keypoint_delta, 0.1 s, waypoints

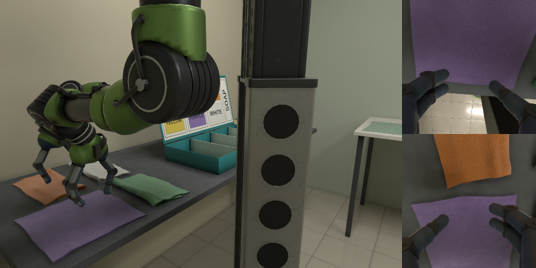R -417 302 756, 1 100 2, 64 -2 77, 56, tips 0 -37 145, 12 36 146, -12 36 146. L -271 303 625, -1 100 -1, 64 1 77, 56, tips 0 37 145, 12 -36 147, -12 -36 147. Base. Camera 399, 0 23 97, 100 0 0

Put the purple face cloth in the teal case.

R517544483494500499500500506t500499500i500501500m500500500 L515544485498500495504500502t500500500i500500500m500500500 B500500500
